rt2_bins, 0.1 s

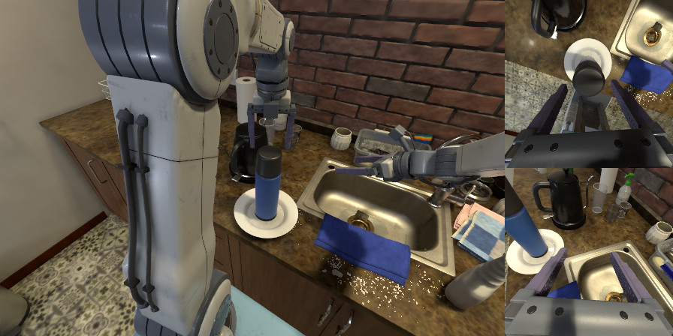R 806 64 211, 33 75 -57, 91 -41 -1, 80. L 666 260 297, 6 1 -100, 44 -90 2, 80. Camera 232 45 621, 65 40 -65, 53 -85 0

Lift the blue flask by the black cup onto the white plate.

0 128 128 128 128 128 128 0 126 128 133 132 108 128 0
